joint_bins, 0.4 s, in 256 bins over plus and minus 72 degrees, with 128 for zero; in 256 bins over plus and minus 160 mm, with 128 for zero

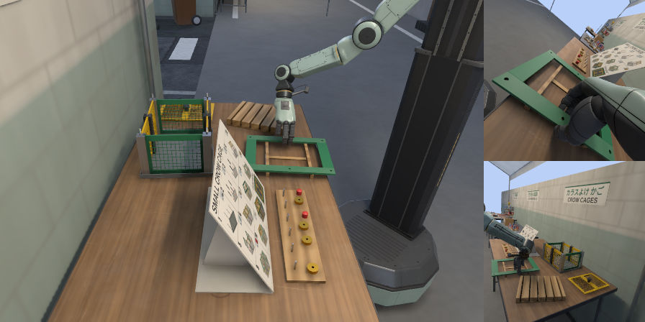R joints 58 29 34 37 -77 -119, 420 -332 31, 0 0 -100, 68 74 0, 31, tips 20 29 149, 31 79 150, 8 79 150, -13 48 78. Torso joints 835. Base. Camera 1384 494 737, -55 -63 -55, -76 65 3

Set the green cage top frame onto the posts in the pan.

128 125 135 127 124 131 33 129 135 125 127 124 127 128 123 127 128 128 126 128 128 128 128
